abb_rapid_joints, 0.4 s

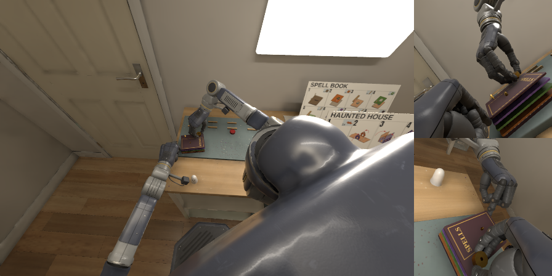R joints 64 61 -72 70 93 -92 -84, 469 -330 70, 0 0 -100, 8 100 0, 17, tips 15 31 123, 24 63 125, 6 64 125, -10 40 63, -21 39 56. L joints 2 19 -58 81 -7 -13 23, 470 -200 52, 43 -51 -74, -48 57 -67, 0, tips 21 -44 80, 18 -48 124, 6 -43 74, -10 -40 66, -22 -39 60. Torso joints 573. Base. Head -41 52. Camera 90 -52 627, 46 -41 -79, -66 -75 0
T_ROB_R: MoveAbsJ [64.5,60.9,-71.5,69.6,93.0,-92.1,-84.3], vmax, fine, tool0;
T_ROB_R: g_MoveTo 17.4;
T_ROB_R: Set_thumb [14.5,31.4,123.4];
T_ROB_R: Set_index [23.8,63.3,124.8];
T_ROB_R: Set_middle [6.5,64.3,125.1];
T_ROB_R: Set_ring [-10.1,40.1,62.9];
T_ROB_R: Set_little [-20.9,38.8,56.3];
T_ROB_L: MoveAbsJ [1.6,19.2,-57.7,80.5,-6.9,-13.0,23.5], vmax, fine, tool0;
T_ROB_L: g_MoveTo 0.0;
T_ROB_L: Set_thumb [20.8,-43.9,80.3];
T_ROB_L: Set_index [17.6,-47.5,124.5];
T_ROB_L: Set_middle [6.2,-43.3,74.5];
T_ROB_L: Set_ring [-10.1,-40.1,66.3];
T_ROB_L: Set_little [-22.4,-39.1,59.9];
Set_torso [572.6];
Set_base [0.0,0.0,0.0];
Set_head [-41.3,51.7];

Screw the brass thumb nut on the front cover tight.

T_ROB_R: MoveAbsJ [80.4,50.3,-75.1,92.8,71.6,-73.5,-37.1], vmax, fine, tool0;
T_ROB_R: g_MoveTo 1.5;
T_ROB_R: Set_thumb [15.9,41.6,121.3];
T_ROB_R: Set_index [22.8,59.1,123.8];
T_ROB_R: Set_middle [6.3,57.2,123.0];
T_ROB_R: Set_ring [-10.0,41.2,58.1];
T_ROB_R: Set_little [-20.3,39.7,52.4];
T_ROB_L: MoveAbsJ [1.6,19.3,-57.7,80.4,-6.9,-12.9,23.5], vmax, fine, tool0;
T_ROB_L: g_MoveTo 0.2;
T_ROB_L: Set_thumb [20.7,-44.0,80.2];
T_ROB_L: Set_index [16.8,-48.3,124.1];
T_ROB_L: Set_middle [6.5,-43.1,74.4];
T_ROB_L: Set_ring [-10.2,-40.1,66.2];
T_ROB_L: Set_little [-22.2,-39.0,60.5];
Set_base [0.1,0.0,0.0];
Set_head [-41.2,51.7];
